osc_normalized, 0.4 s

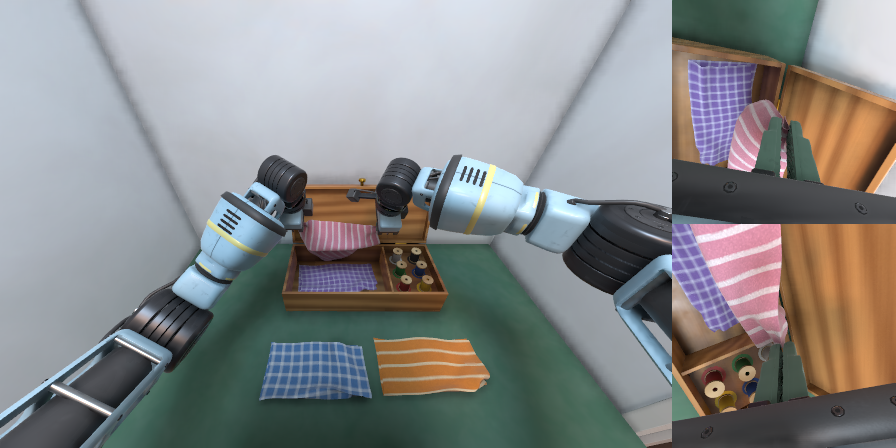R 638 -124 221, 47 -1 -89, 89 0 47, 2. L 640 99 229, 47 -1 -88, 88 -1 47, 8. Base. Head 0 38. Camera 153 0 608, 79 0 -62, 0 -100 0

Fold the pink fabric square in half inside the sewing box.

[0.092, -0.001, 0.207, 0.001, -0.083, 0.001, 1.00, 0.085, -0.002, 0.190, -0.001, -0.073, -0.001, 0.89, 0.000, 0.000, 0.000, 0.000, 0.000]
